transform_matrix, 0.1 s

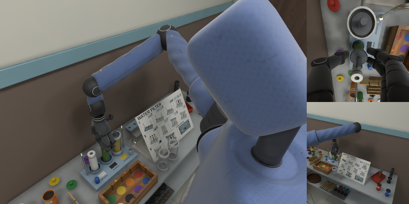R 620 -405 1008, 0 0 -100, -91 40 0, 48, tips 0 -36 177, 15 34 178, -15 35 178. Base. Camera 169 232 1822, 22 -78 -58, -96 -28 2
matrix: -0.404 -0.915 -0.004 0.620 -0.915 0.404 -0.001 -0.405 0.002 0.004 -1.000 1.008; gripper: 0.048; thumb: 0.000 -0.036 0.177; index: 0.015 0.034 0.178; middle: -0.015 0.035 0.178
base: 0.000 0.000 0.000

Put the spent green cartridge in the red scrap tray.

matrix: -0.403 -0.915 0.002 0.620 -0.915 0.403 0.002 -0.405 -0.002 -0.001 -1.000 0.996; gripper: 0.041; thumb: 0.000 -0.032 0.177; index: 0.015 0.028 0.178; middle: -0.015 0.031 0.178
